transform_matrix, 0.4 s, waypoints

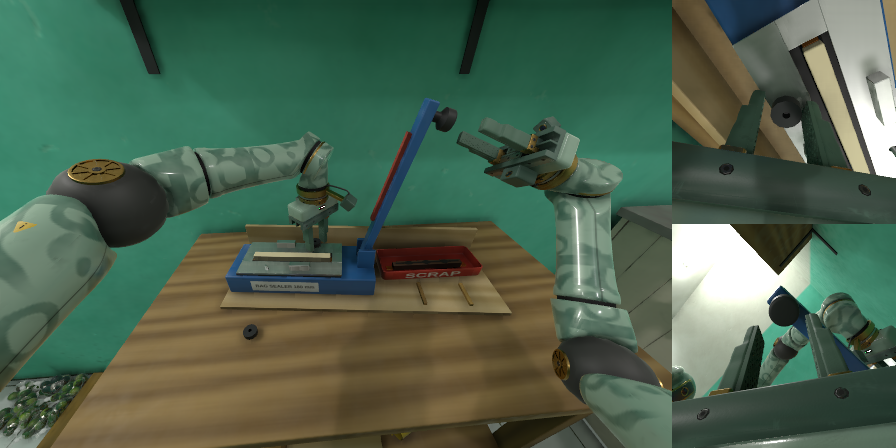R 580 -216 351, 9 93 37, 82 14 -55, 40. L 627 58 90, 1 0 -100, -76 64 -1, 35. Base. Head 1 34. Camera 197 2 434, 83 2 -56, 2 -100 0
right matrix: 0.563 0.822 0.088 0.580 -0.349 0.140 0.927 -0.216 0.749 -0.552 0.366 0.351; gripper: 0.040
left matrix: -0.645 -0.764 0.013 0.627 -0.764 0.645 0.001 0.058 -0.009 -0.009 -1.000 0.090; gripper: 0.035
base: 0.000 0.000 0.000
head: 0.020 0.595

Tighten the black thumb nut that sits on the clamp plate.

right matrix: 0.562 0.822 0.088 0.579 -0.349 0.140 0.927 -0.216 0.750 -0.552 0.366 0.352
left matrix: 0.165 -0.986 0.014 0.628 -0.986 -0.165 -0.003 0.058 0.005 -0.014 -1.000 0.090
